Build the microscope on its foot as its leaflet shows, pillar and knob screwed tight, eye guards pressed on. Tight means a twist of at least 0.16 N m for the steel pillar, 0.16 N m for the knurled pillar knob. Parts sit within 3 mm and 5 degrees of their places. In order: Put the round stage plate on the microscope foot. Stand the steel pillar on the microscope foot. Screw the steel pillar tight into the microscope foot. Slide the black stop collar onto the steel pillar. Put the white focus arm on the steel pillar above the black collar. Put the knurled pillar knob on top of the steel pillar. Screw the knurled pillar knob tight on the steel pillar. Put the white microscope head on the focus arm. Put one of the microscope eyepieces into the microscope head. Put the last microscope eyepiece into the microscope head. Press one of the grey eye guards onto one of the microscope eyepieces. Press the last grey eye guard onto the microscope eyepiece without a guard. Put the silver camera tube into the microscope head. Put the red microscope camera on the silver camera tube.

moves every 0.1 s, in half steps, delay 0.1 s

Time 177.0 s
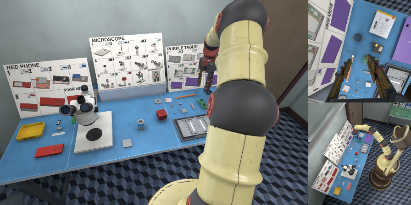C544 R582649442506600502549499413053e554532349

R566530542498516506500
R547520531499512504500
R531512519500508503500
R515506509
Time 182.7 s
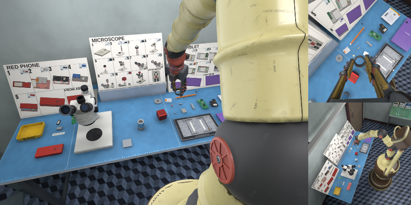C544 R532630406519594527582500443038e528500307

R412450437509478495500
R414452435510478497500
R414452435510478497500
R412450437510476497500
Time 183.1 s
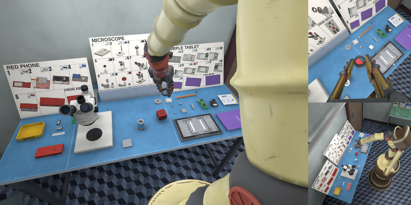C544 R513620393518591538590500457038e525494289

R412450437510476497500
R411452436510478497500
R411452436510478497500
R412450437511476499500
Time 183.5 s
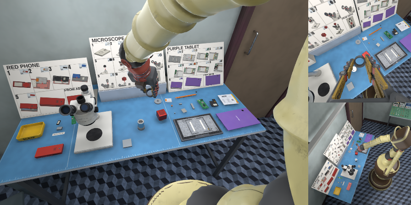C544 R494610380514587547596499473038e527491272

R412450437511476499500
R411450436511478499500
R410450437511478499500
R410452437512476501500
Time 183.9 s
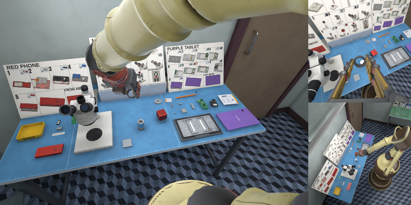C544 R476600367508582557599499489038e532491262

R408456436512476501500
R408468433512476501500
R405482433512476501500
R410498437510478503500
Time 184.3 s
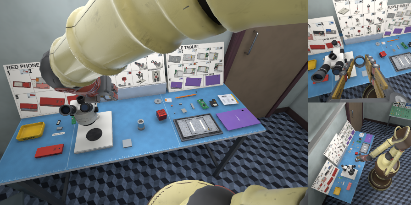C544 R456593354498576565600498505038e536491259

R420506443508480503500
R439510455508484503500
R455508467506488502500
R471510485503492502500
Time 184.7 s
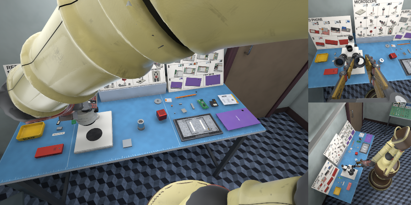C544 R440596343488571569598498519038e532492262

R483510499
R494510508
R499508512
R501504506
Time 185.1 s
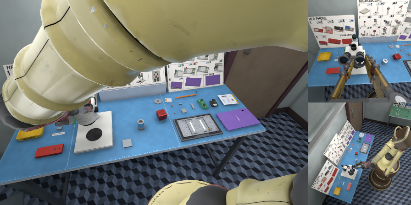C544 R437598344486571569598499520038e529493263

hold
R502496497
hold
hold
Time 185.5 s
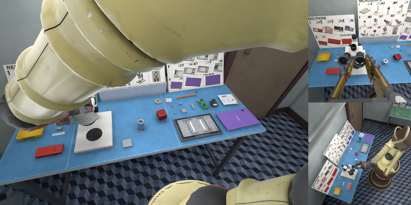C544 R437599344486571569598499520038e529493263

hold
R504496498
R506496499
hold
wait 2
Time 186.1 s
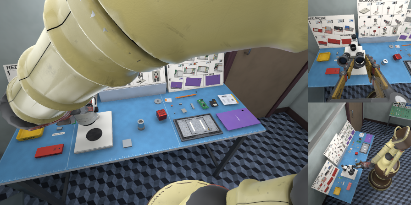C544 R438599344486571569598499520038e529493263

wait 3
R502502501
R502506504501498498500
R501508506
R501508506
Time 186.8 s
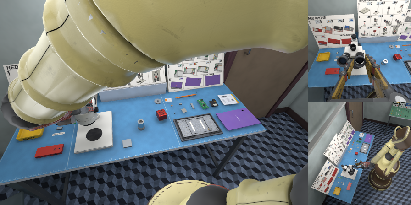C544 R437600345486571569598499521038e528493263

R501506508
R502506507
R501504506
hold
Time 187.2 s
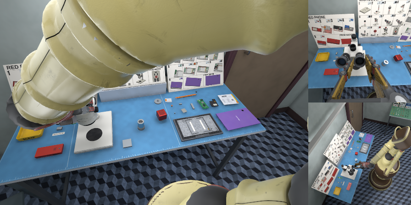C544 R437601347486571569598498521038e527493264

R501498498
R504494495
R503492492
R505490491
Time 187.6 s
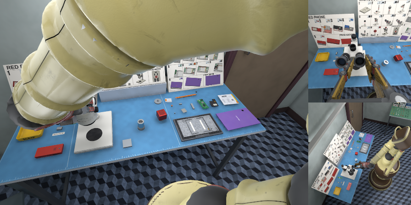C544 R437601347486571569598498521038e527493264

hold
R504494495
R502496497
hold
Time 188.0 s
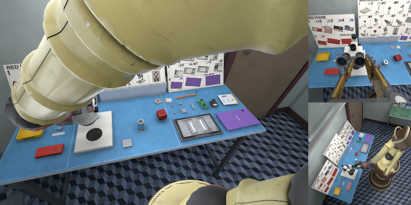C544 R437601346486571570598498521038e528493264

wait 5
R504496495
hold
hold
hold
R502500501
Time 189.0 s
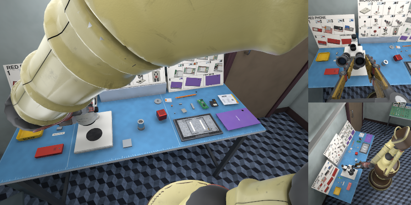C544 R437600345486570570598498521038e528493264

R500504503499502502500
R501506506
R501504506
R502502501
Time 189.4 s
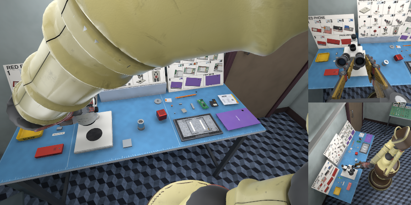C544 R437601347486570570598499520038e527493264

hold
R501500498
R502498497
hold
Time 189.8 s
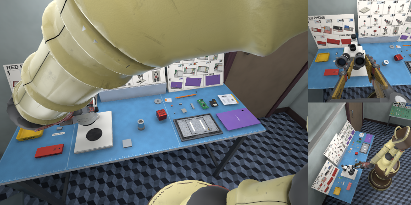C544 R437601347486570570598499520038e527493264

hold
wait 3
R502498497500500500515
R502498497500500500511
hold
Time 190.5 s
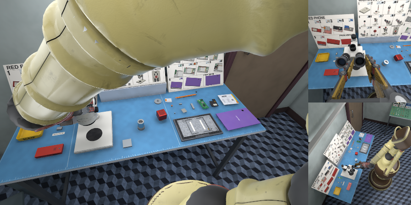C544 R437601347486570570598499520038e527493264

hold
hold
hold
R504492495
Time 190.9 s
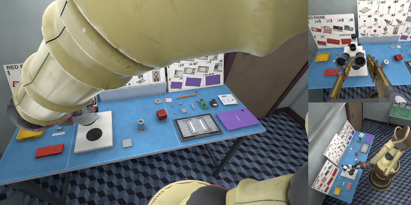C544 R437602346486570570598499520049e527493264

R505488491
R506478482
R508468473
R507456472
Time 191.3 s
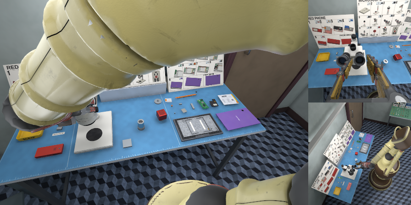C544 R438599344486570570598499520049e528493263

R504450482
R502456494
R501466498
R501480498
